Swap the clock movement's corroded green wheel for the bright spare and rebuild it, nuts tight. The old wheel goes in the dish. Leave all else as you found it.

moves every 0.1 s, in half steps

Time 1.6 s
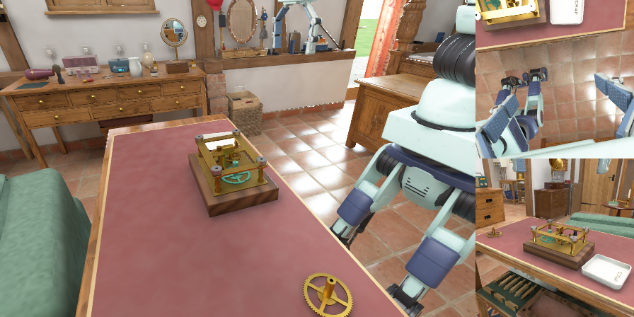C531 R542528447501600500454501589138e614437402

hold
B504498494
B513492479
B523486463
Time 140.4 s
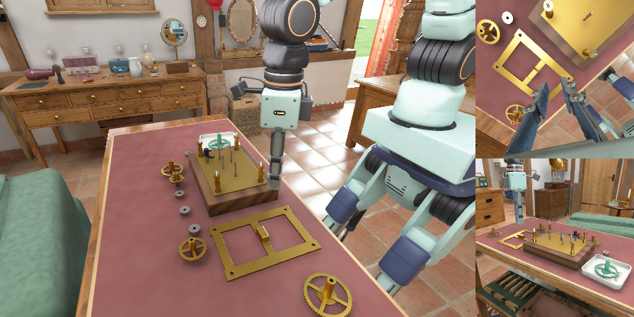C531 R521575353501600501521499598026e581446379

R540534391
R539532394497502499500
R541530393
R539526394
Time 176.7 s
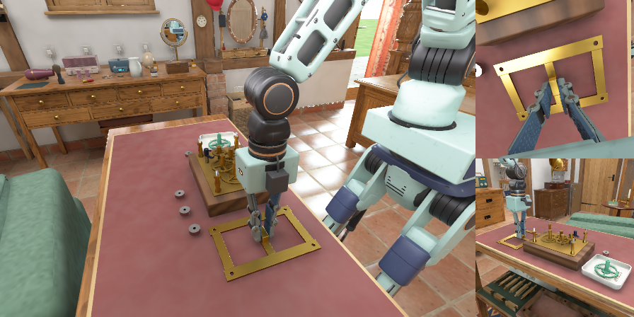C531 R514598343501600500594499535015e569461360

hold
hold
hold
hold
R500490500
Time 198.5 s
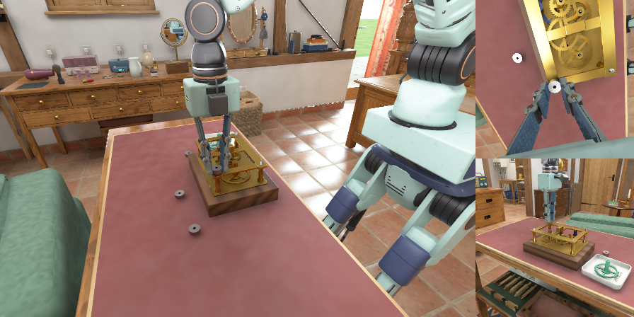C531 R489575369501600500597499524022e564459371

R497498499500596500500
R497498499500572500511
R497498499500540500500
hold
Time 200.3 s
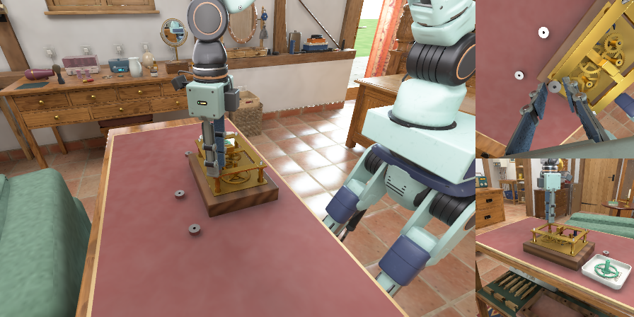C531 R489575369501600500517500598033e562457381

R500500500500382500500
R500500500500384500500
R500500500500382500500
R500500500500382500500
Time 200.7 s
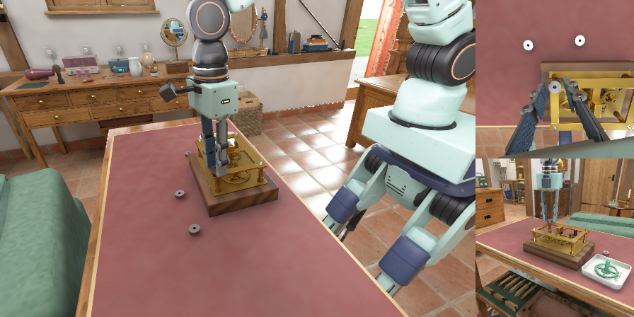C531 R489575369500600500434500575033e561456388

R500500500500382500500
R500500500500384500500
R502500499500382500500
R502502499500384500500
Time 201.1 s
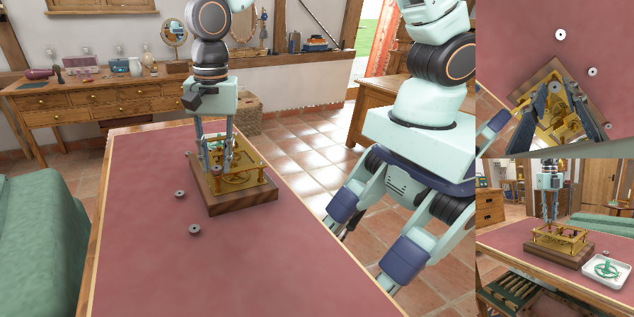C531 R489575369501600500400501496033e559457394

R500502500500382500500
R499500503500382500500
R500500500500388500500
R502500499500408500500
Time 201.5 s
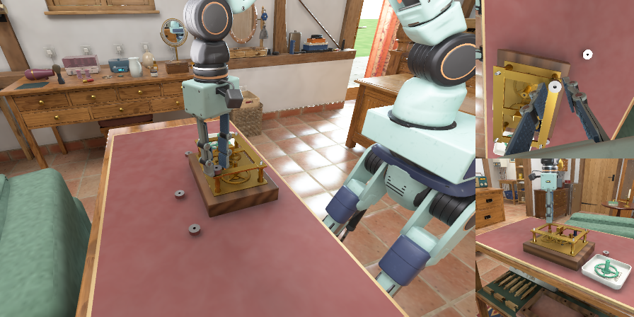C531 R489575369501600500440500420033e557458401

R500500500500436500481
R500500500500462500500
R500500500500492500500
R500500500500544500500
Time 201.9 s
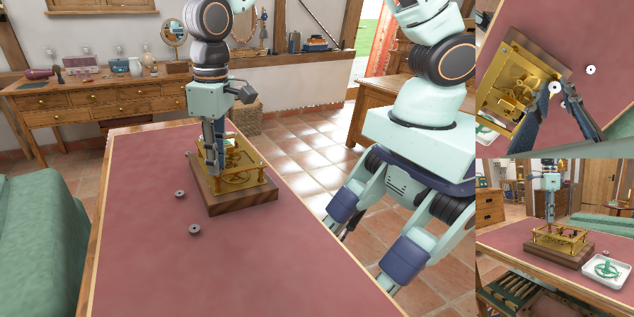C531 R490575369501600500467500406022e556459404

R500500500500592500500
R500500500500614500500
R500500500500620500500
R500500500500618500500
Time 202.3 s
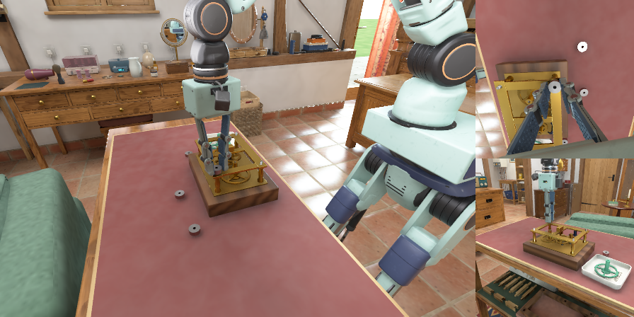C531 R489575369501600500416501446022e558457398

R500500500500618500500
R500500500500618500500
R500500500500618500500
R500500500500618500500
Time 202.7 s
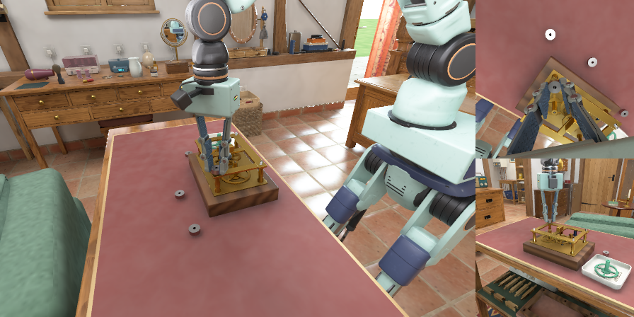C531 R489575369500600500410501543022e560456391

R500500500499618498500
R500498500499618498500
R502498499499618498500
R502500499500616500500
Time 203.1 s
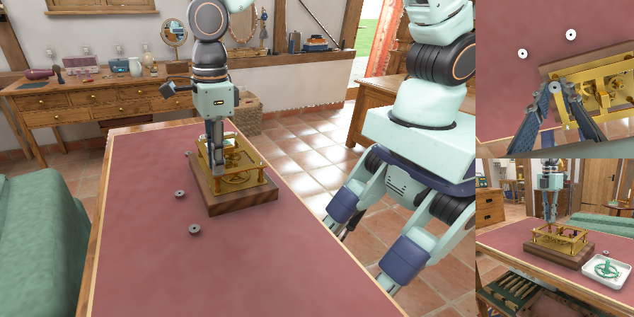C531 R489575369501600500466501594022e561456384

R502500499502618499500
R502500499499618498500
R502500499499618498500
R502500499500618500500
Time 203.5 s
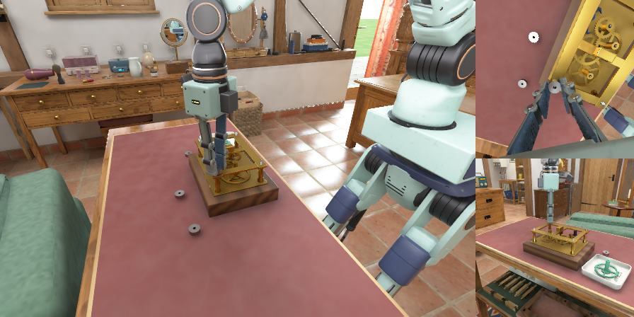C531 R489575370501600500561500579022e563457377

R502500499502618499500
R501500497501618497500
R501500497499614498500
R499500498500594500500
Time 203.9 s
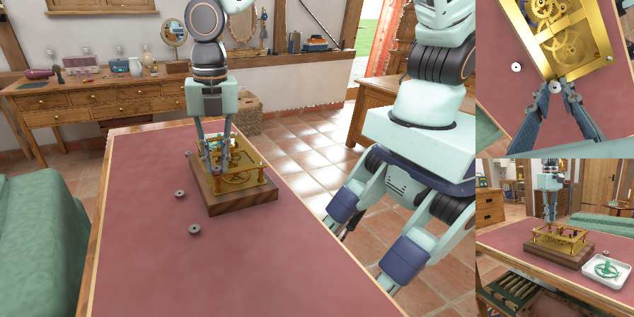C531 R489575370501600500599499513022e564459370

R499500498500570500511
R499500498500540500500
R500500500
hold
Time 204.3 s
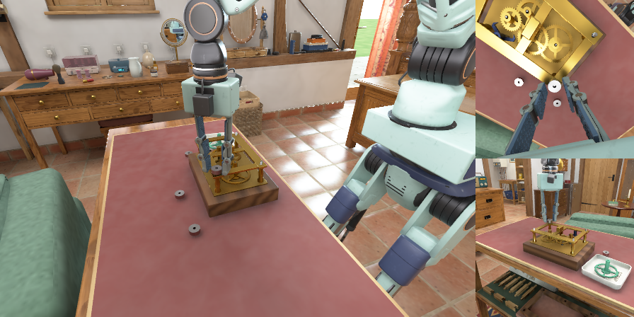C531 R489575369501600500595499469033e565460368

R501500502502492499500
R500500500500450500500
R500500500500406500500
R499500503500386500500
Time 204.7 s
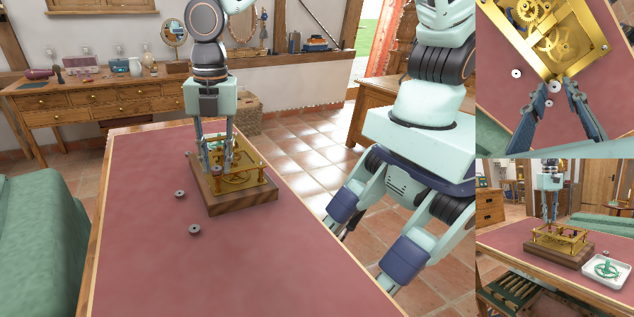C531 R489575369501600500600499505033e564459371

R500500500500382500500
R500498500498380501500
R500498500498382501500
R500500500500384500500
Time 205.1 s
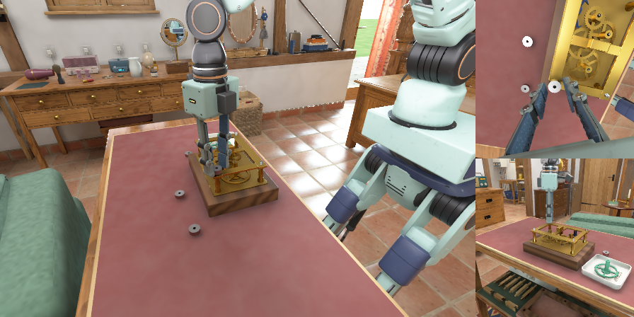C531 R489575369501600500558500581033e563457378

R500500500501382502500
R500500500500382500500
R500500500500382500500
R500502500500382500500
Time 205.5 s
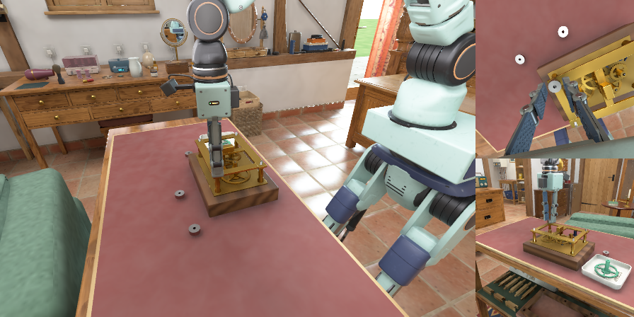C531 R489575369501600500473500596033e561456385

R500500500500382500500
R500500500500382500500
R500500500500384500500
R502500499500382500500
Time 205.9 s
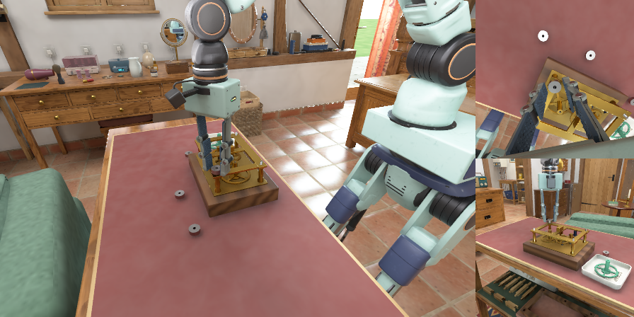C531 R489575369501600500413501549033e560457392

R501500502500384500500
R501502502500382500500
R500502500500382500500
R499500498500382500500
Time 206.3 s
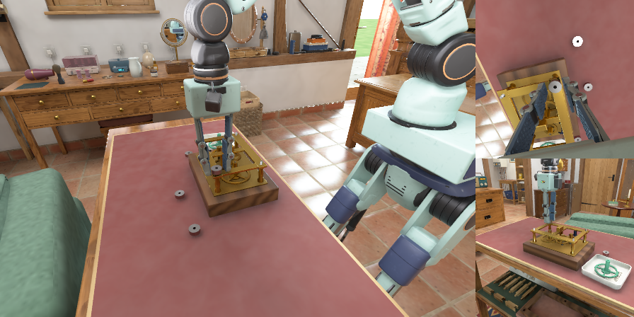C531 R490575369501600500412501453033e558458399

R500500500500388500500
R500500500500408500500
R500500500500436500481
R500500500500462500500
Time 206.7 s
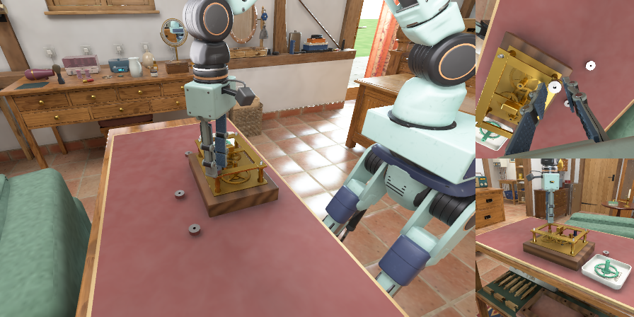C531 R489575369501600500462500407031e556459404

R500500500500482500500
hold
hold
R500500500500546500500
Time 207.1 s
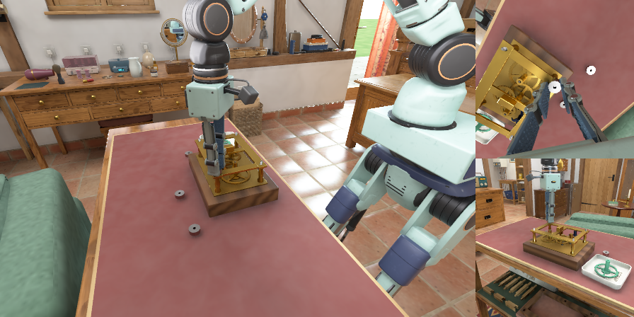C531 R489575369501600500470500405022e556459405

R500500500500592500500
R500500500500608500500
R500500500500608500500
R500500500500606500500
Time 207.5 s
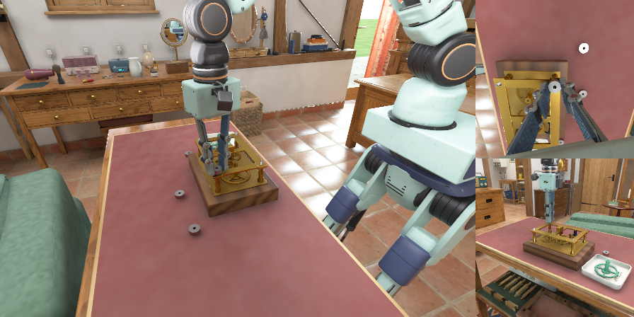C531 R489575369501600500419501442022e557458399

R500500500500608500500
R500500500500608500500
R500500500500608500500
R500500500500608500500
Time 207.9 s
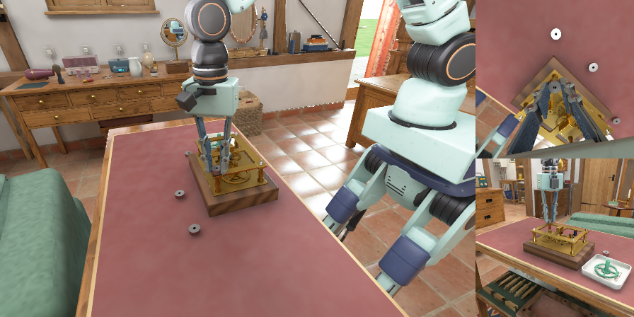C531 R489575369501600500402501519022e559457392

R500500500500608500500
R500500500500608500500
R500500500500608500500
R500500500499608498500
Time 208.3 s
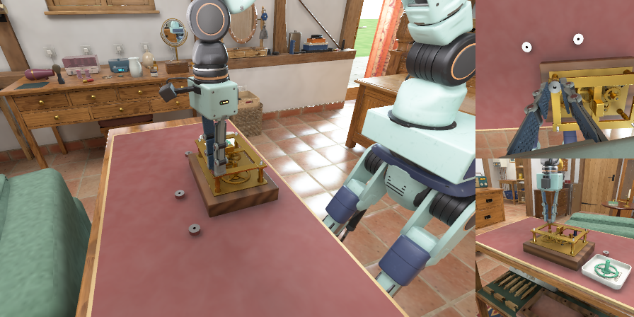C531 R489575369500600500457500590022e561456386

R500500500499606498500
R502500499500608500500
R502500499500610500500
R502500499499608498500
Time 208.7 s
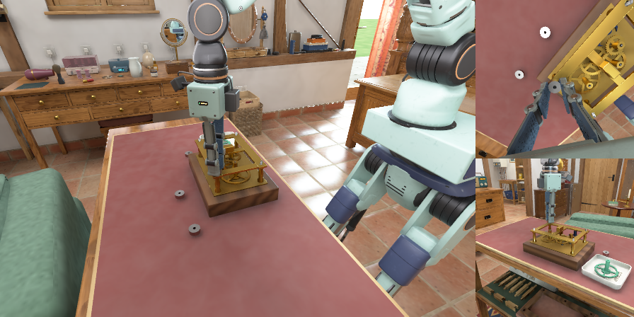C531 R489575369500600500536500593022e562457380

R500500500499608498500e507508462
R500500500501608497500
R502500499502608499500
R502500499502608499500
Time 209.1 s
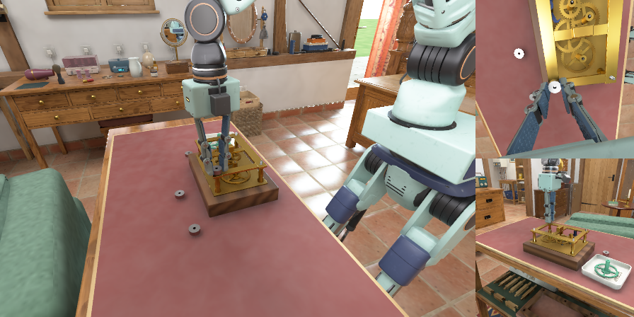C531 R489575370501600500588499547022e564458372

R499500498502604499500
R499500498500598500500
R499500498500586500500
R500500500500570500500
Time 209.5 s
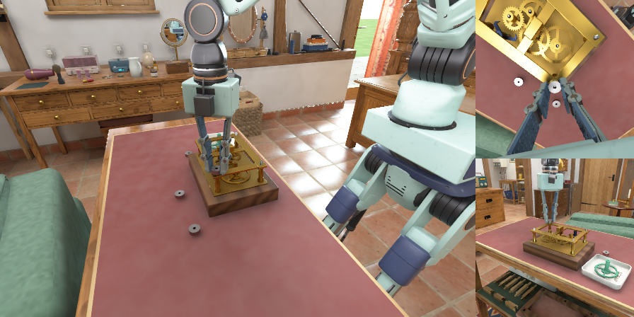C531 R489575370501600500594499465022e565460366

R499500498500552500500
R499500498500530500500
R500500500500512500500
hold
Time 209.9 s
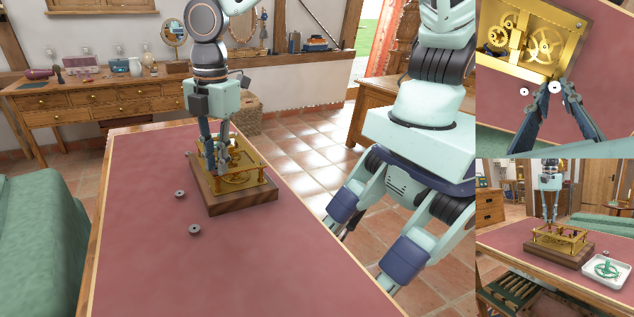C531 R489575370500600500583500444022e565461364

hold
R500500500500500500511
hold
hold
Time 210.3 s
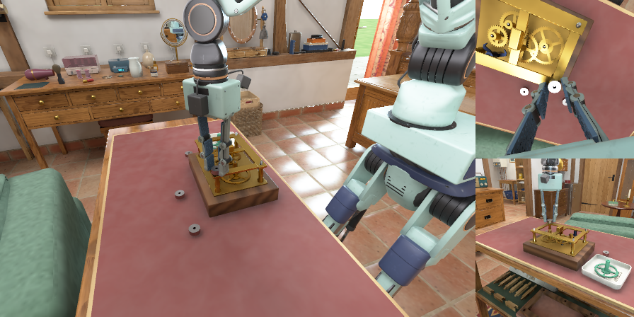C531 R489575369500600500583500444033e565461364

R500500500
R500494500
R500484500
R500474500
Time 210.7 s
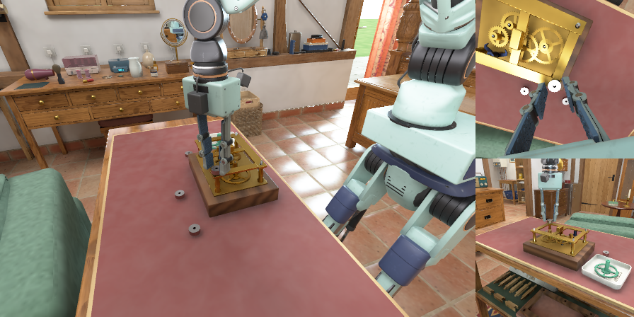C531 R489573370500600500582500443033e566460364

R499470498
R493478484500484500500
R480492461500456500500
R466504436502428499500
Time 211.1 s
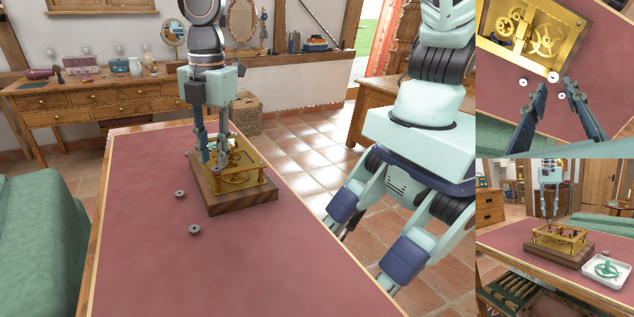C531 R487569365500600500590500457033e566460365

R457514416502406499500
R458524418500392500500
R468536440498388501500
R481546467498388501500
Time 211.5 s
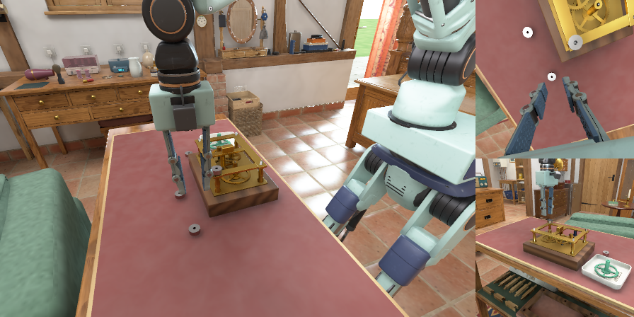C531 R479574349501600501595498532033e558469363

R492556486498386501500
R498558495498386501500
R500556500498388501500
R500546500498388501500
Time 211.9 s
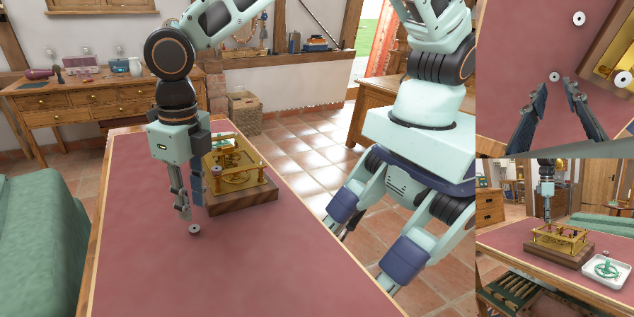C531 R478586347501600501537499593033e552473367

R500538500498388501500
R498524501498402501500
R498512501500426500500
R500504500500454500500
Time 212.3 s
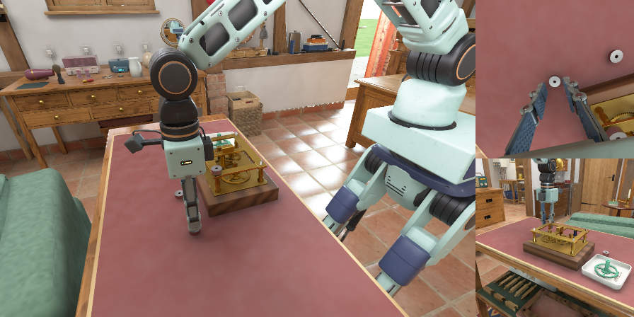C531 R478592347501600500472500596033e548475372

hold
hold
hold
R501508502500504500500
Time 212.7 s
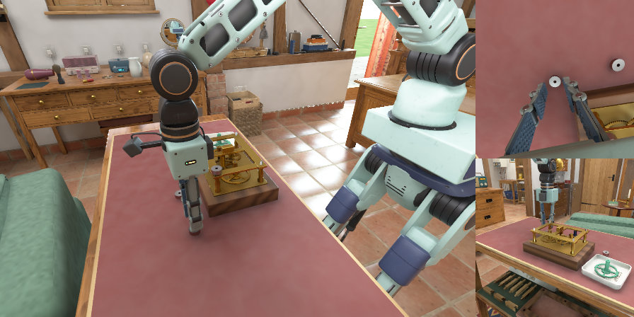C531 R478592347501600500459500591033e547475373

R501516502500506500500
R500526500
R499530498
R500524500
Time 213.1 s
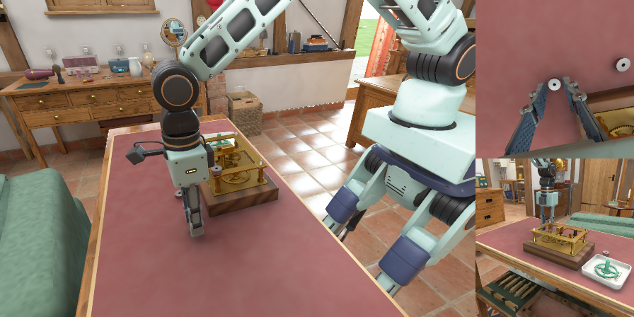C531 R478597347501600500461500592033e546478372

R500514500500500500481
R500504500501498502500
R500500500501494502500
hold
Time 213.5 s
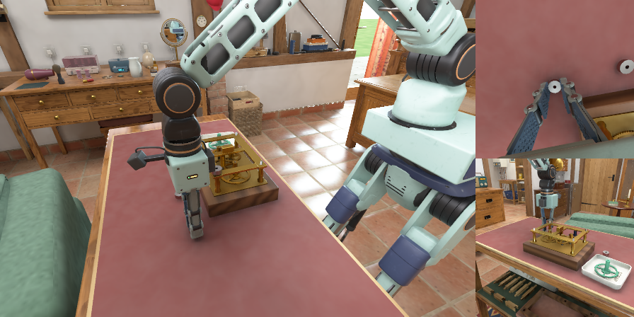C531 R478599347500600500460500591022e546479372

R500500500
hold
hold
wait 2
R500490500
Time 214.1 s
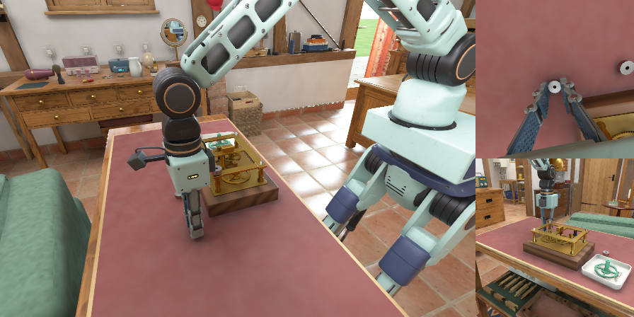C531 R478599347500600501459500591022e546479372

R500476500500496500500
R501450502500476500500
R503426503500450500500
R515412513500420500500
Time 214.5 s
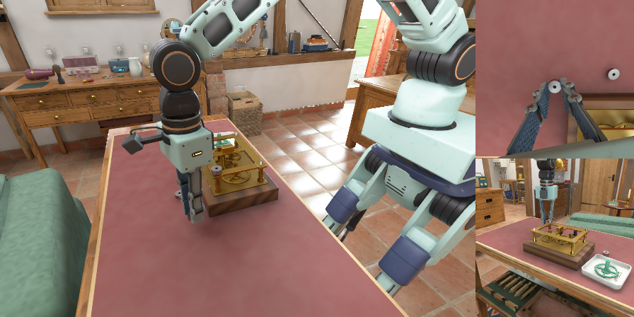C531 R478586348500600500436500577022e549473375

R530410526500396500500
R554418546501388497500
R576430564501386497500
R589458574502384499500
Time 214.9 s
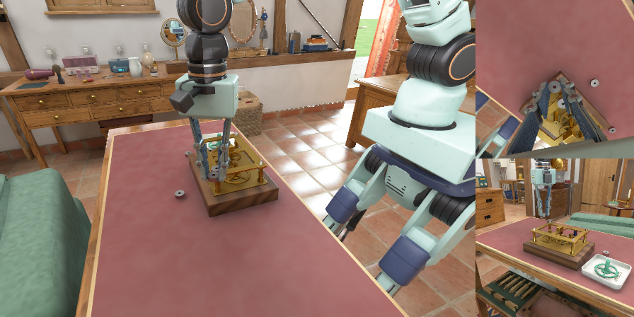C531 R489571357500600500401500513022e559457388

R592482577502384499500
R592498577501384497500
R589502574503386497500
R570506558503390497500
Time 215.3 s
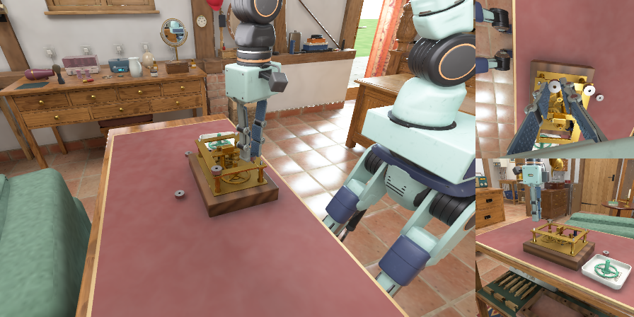C531 R511569375500600500433500426022e574446402

R549508539501402497500
R524512520501438497500
R508512507500474500500
R500508500500492500500
